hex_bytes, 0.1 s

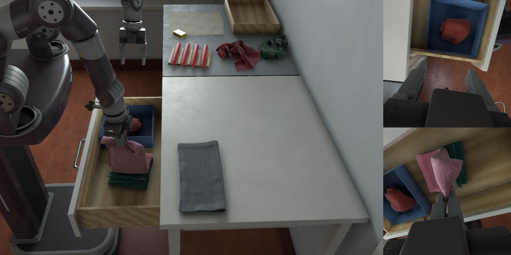R -210 817 823, 2 99 13, -20 13 -97, 8. L -211 743 1190, -3 96 -28, -100 -4 -3, 69. Base. Camera 1015, 1 67 74, 100 -2 0

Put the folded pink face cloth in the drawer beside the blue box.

80885D84C7ED8027EBF48800800800800800800442800800800
